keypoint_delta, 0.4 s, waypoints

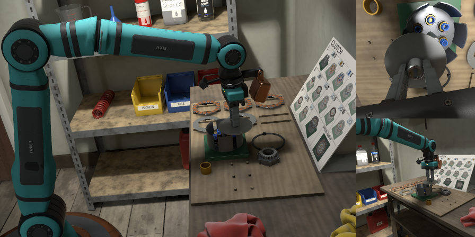R 91 656 1145, 0 100 0, -12 0 99, 25. Camera 793, -6 48 88, 99 13 0

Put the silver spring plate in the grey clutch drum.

R467500537498500508500500495
